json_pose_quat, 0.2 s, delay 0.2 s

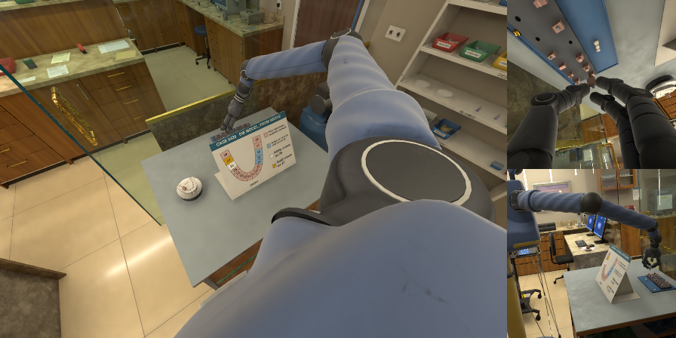R 842 -562 991, 18 50 -85, -73 65 22, 4, tips 0 -14 176, 15 16 178, -15 8 177. Base. Head -45 52. Camera 110 -65 1730, 43 -43 -79, -71 -71 0
{"arm": {"position": [0.842, -0.562, 0.991], "rotation": [0.188, -0.368, 0.888, 0.202], "gripper": 0.004, "thumb": [0.000, -0.014, 0.176], "index": [0.015, 0.016, 0.178], "middle": [-0.015, 0.008, 0.177]}, "base": [0.000, 0.000, 0.000], "head": [-0.787, 0.906]}

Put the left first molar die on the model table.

{"arm": {"position": [0.851, -0.474, 1.007], "rotation": [0.125, -0.280, 0.946, 0.108], "gripper": 0.000, "thumb": [0.000, -0.010, 0.175], "index": [0.015, 0.012, 0.177], "middle": [-0.015, 0.008, 0.178]}, "base": [0.000, 0.000, -0.001]}
